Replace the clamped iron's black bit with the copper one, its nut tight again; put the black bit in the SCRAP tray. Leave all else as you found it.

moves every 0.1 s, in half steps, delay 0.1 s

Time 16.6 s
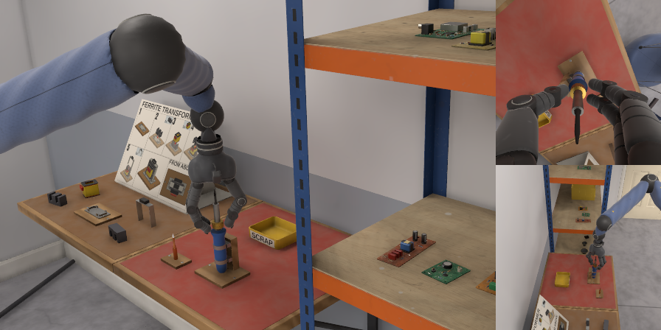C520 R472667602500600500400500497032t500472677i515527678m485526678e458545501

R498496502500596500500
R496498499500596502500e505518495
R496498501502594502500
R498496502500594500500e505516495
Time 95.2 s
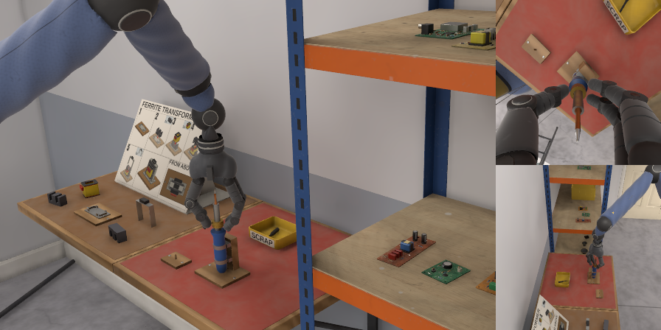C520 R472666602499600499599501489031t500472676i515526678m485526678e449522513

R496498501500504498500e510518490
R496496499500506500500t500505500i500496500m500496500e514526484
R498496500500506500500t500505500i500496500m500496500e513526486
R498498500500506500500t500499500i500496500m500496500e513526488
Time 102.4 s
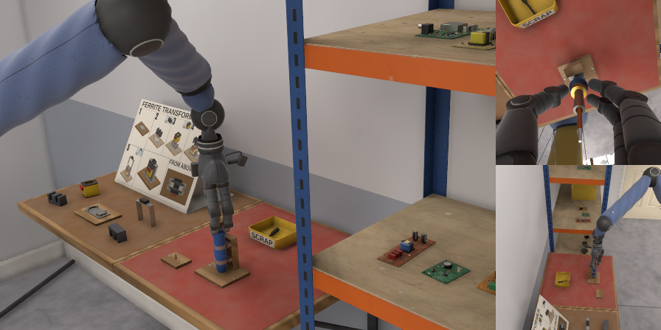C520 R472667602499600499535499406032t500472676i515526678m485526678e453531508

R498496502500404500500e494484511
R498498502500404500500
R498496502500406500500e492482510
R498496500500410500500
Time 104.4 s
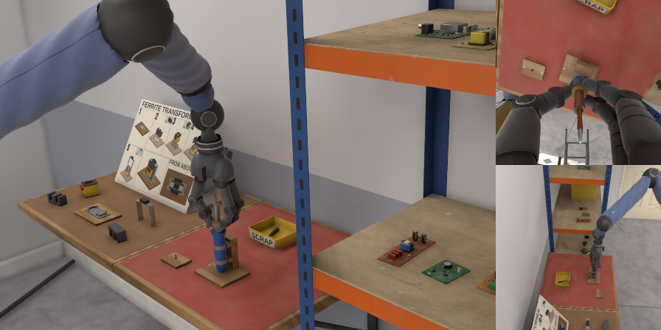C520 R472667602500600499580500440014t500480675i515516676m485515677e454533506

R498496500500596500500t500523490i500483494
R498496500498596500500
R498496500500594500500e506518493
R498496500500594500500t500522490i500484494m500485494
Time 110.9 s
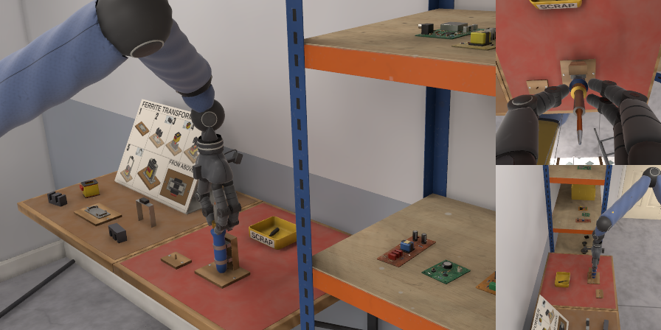C520 R472667602500600499564500423031t500472677i515526678m485526678e453531508

R498498502500462500500
hold
R498498500
hold
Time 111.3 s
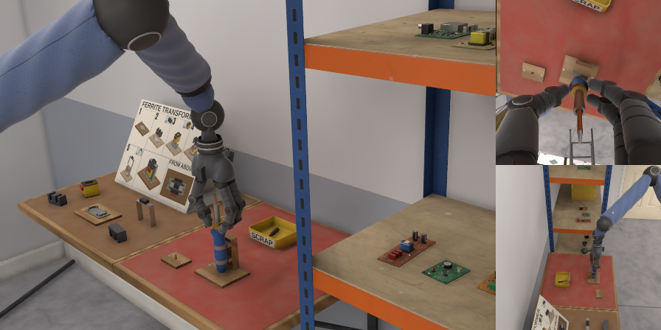C520 R472667602500600499582500442031t500472677i515526678m485526678e452529509

Rt500506500i500495500m500495500
R498496502500502500500e506516491
Rt500506500i500495500m500495500e508522490
R498496500500500500500t500501500i500495500m500495500
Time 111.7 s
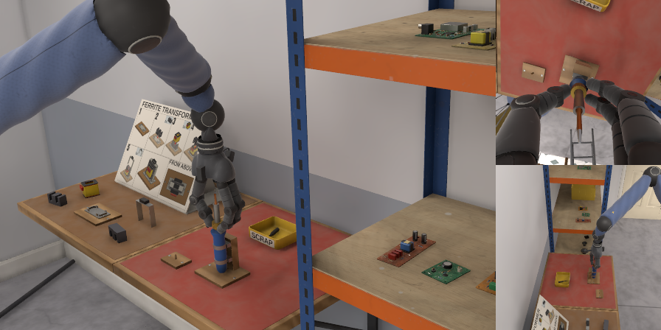C520 R472667602499600499581500441023t500476677i515522678m485522678e452530508

Ri500495500m500495500
Ri500495500m500495500
Rt500501499i500495500m500495500
Ri500499500m500498500
Rt500513495i500492497m500493497
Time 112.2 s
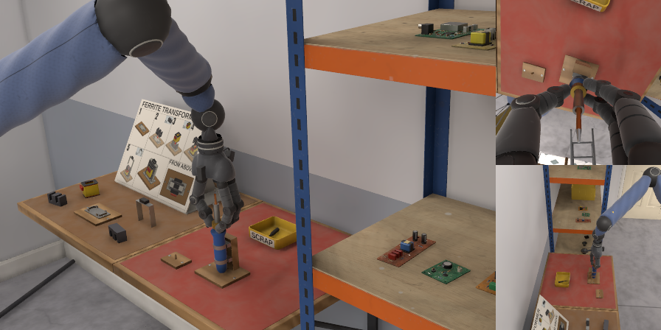C520 R472667602499600499581500442019t500476678i515517678m485517678e453531507

Rt500525490i500484493m500484493
R498498502500510500500t500534483i500476488m500476488
R498496500500532500500
R498496500500556500500m500478490
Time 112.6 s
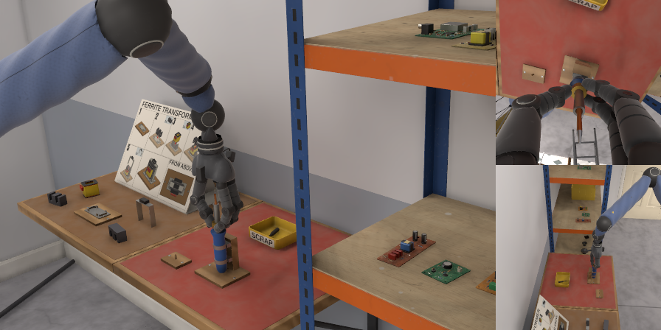C520 R472667602499600499577500436013t500479676i515515677m485514677e453532507

R500496500500578500500i500477489e508518491
R500496500500592500500
R498496500500596498500
R498496500500596500500e508522493
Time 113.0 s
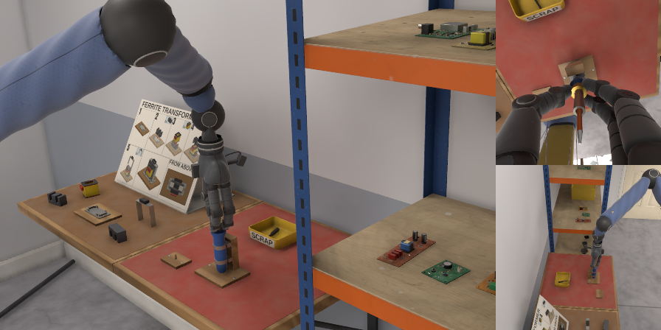C520 R472667602499600499527500404013t500479676i515515677m485514677e454535506

R498496500500598500500
R498496500500598500500
R498496500500596500500e506520491
R498496500500596500500
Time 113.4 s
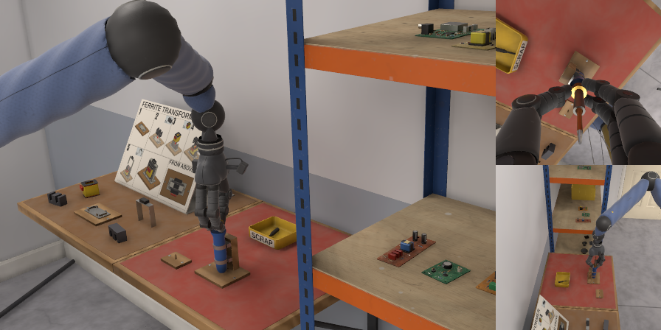C520 R472667602499600500455499411013t500479676i515515677m485514677e456540504

R496496499498596500500e508518493
R496496499500596500500
R496496499500596500500e506518493
R496496499500594500500
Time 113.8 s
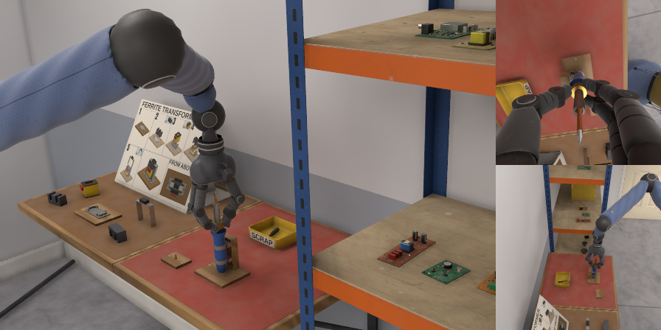C520 R472667602499600500407499464013t500479676i515515677m485514677e457543502

R496496499498594500500
R496496499500596500500e505516495
R496496499500596500500
R496496501500596500500
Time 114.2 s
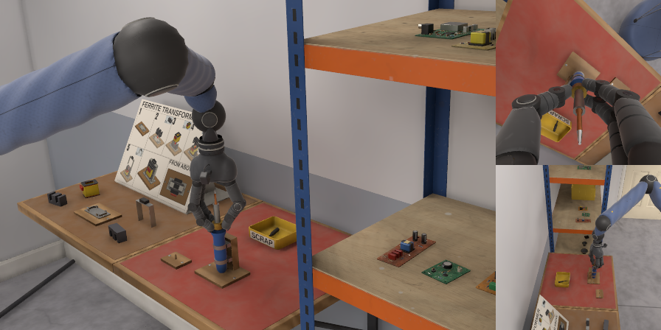C520 R472667602499600500407499536013t500479676i515515677m485514677e458546502

R496496501500596500500e505518497
R496496501500596500500
R496496501498594500500e505514497
R496496501498594500500
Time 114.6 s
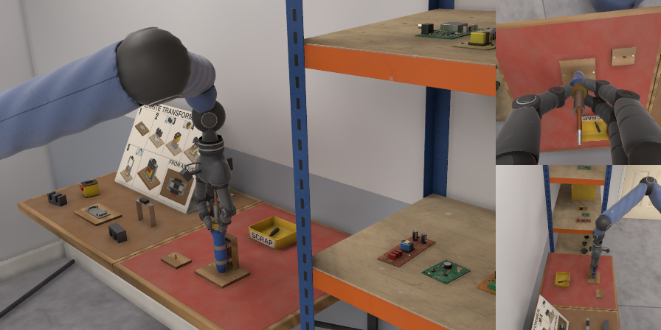C520 R472667602499600500455500589013t500479676i515515677m485514677e459550500

R495496503500596500500e505516497
R495496503500598500500
R500496502500596500500t500531485i500481491m500475489e505516497
R502496502500584500500m500473488
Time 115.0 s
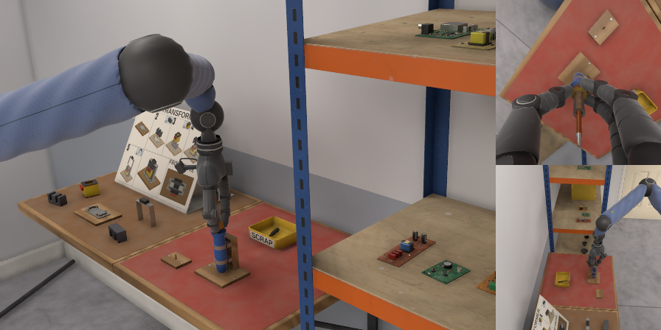C520 R471667602499600499526501597012t500480676i515511676m485518678e460552500

R504496501500550500500t500530485i500485493m500471487
Ri500488494m500470486
hold
hold
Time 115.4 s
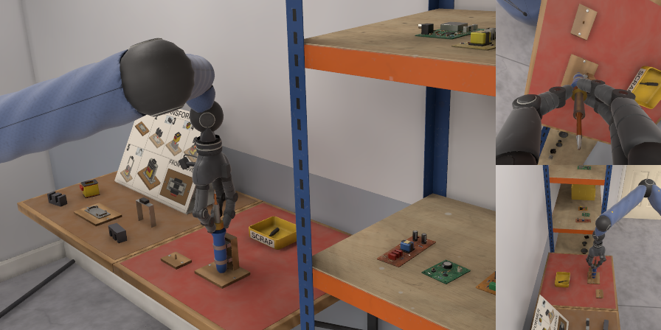C520 R471667602499600499553501585010t500480676i515507675m485519678e461554500

Rt500520492i500494497m500479492e496490499
Rt500505498i500498499m500495498
R506494499500504498500t500499500i500501500m500501500e493480503
Rt500498500i500502500m500502500e493478505
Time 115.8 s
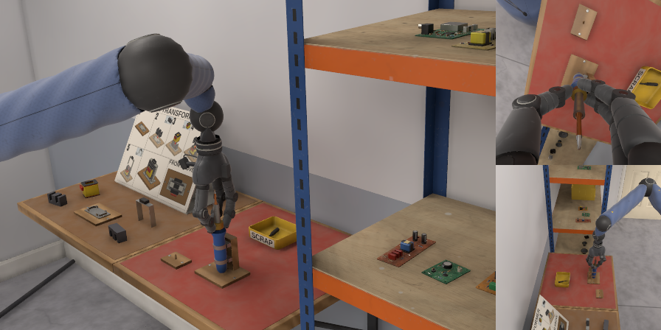C520 R471667602499600499553501585011t500480676i515507675m485520678e460552500

Rt500498500i500503500m500503500
R505490497500502500500t500496500i500507500m500505500
R503466497t500486500i500523501m500512500
R502438498t500477500i500529501m500519500
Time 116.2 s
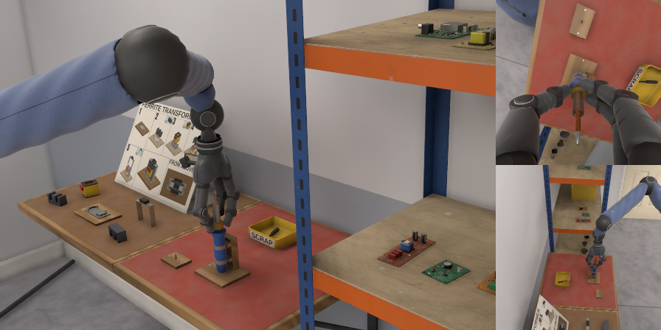C520 R472666602499600499555501583022t500474676i515515677m485524679e459549501

R498418502t500474500i500538500m500524500e485464495
R495412503498498500500t500474500i500532501m500526500e482458498
R497410503t500485500i500520501e482460498
R500412502500498498500i500508500m500511499e481464494
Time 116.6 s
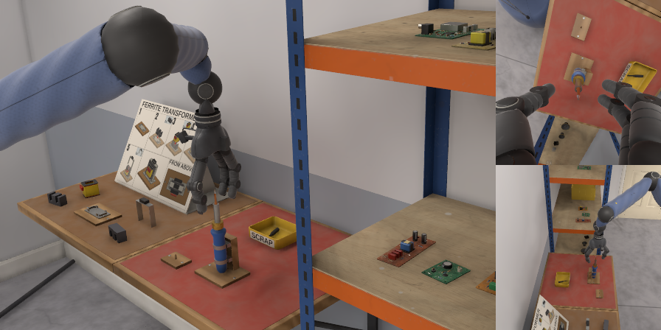C520 R472651602500600500555500584080t500447677i515551678m485548679e455541499

R500412502504498491500e477464481
R500414502508498481500e472466469
R501416504512500472500e459450463
R501422504513500470500e447434462
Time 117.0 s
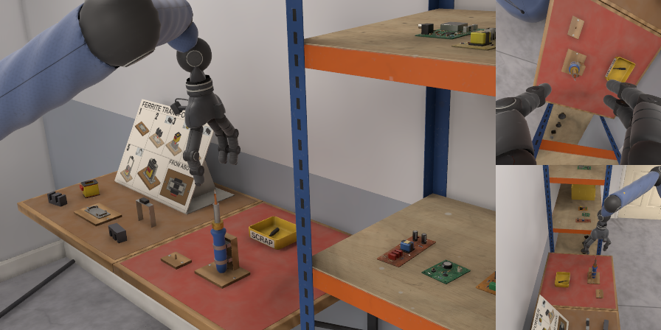C520 R473630603510599505553491584096t500440677i515559678m485559678e450532494

R501436504512500474500e450440467
R502452502508500481500e467468473
R500474502504500491500e488494481
R500492502503500497500e498504489
